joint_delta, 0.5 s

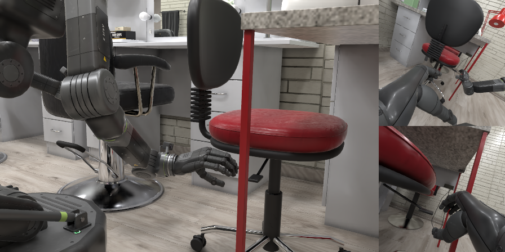R joints 0 20 -15 76 100 86 -33, 329 -492 398, 43 -72 -55, -3 -62 79, 48, tips 15 16 124, 21 78 126, 4 78 125, -12 79 122, -27 81 109. L joints 43 46 -65 95 -39 41 135, 364 34 526, -55 -74 -39, -73 65 -19, 96, tips 15 12 123, 21 -106 124, 4 -106 125, -13 -107 122, -28 -104 102. Torso joints 74. Camera -490 -917 701, 82 55 -18, 56 -83 1

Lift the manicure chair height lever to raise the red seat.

R526515510453509468522493t500504500i500495500m500496500r500496500l500496500
